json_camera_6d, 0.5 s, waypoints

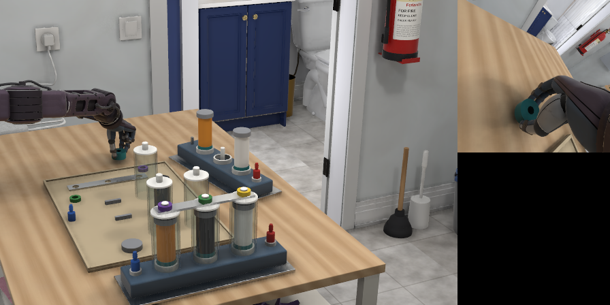R -307 -4 2138, -1 92 38, 40 -35 85, 32, tips 13 16 104, 20 60 105, 5 60 105, -9 36 47, -18 35 43. Base. Camera 847, 1 -92 -38
{"arm": {"position": [-0.307, -0.004, 2.138], "rotation": [-0.916, -0.161, 0.368, 0.402, -0.347, 0.847], "gripper": 0.032, "thumb": [0.013, 0.016, 0.104], "index": [0.020, 0.060, 0.105], "middle": [0.005, 0.060, 0.105], "ring": [-0.009, 0.036, 0.047], "little": [-0.018, 0.035, 0.043]}, "base": [0.000, 0.000, 0.000]}

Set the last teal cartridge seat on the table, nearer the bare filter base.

{"arm": {"position": [-0.306, 0.007, 2.142], "rotation": [-0.916, -0.162, 0.368, 0.402, -0.347, 0.847], "gripper": 0.017, "thumb": [0.014, 0.030, 0.101], "index": [0.019, 0.054, 0.104], "middle": [0.005, 0.052, 0.103], "ring": [-0.009, 0.036, 0.047], "little": [-0.018, 0.036, 0.043]}, "base": [0.000, 0.000, 0.000]}
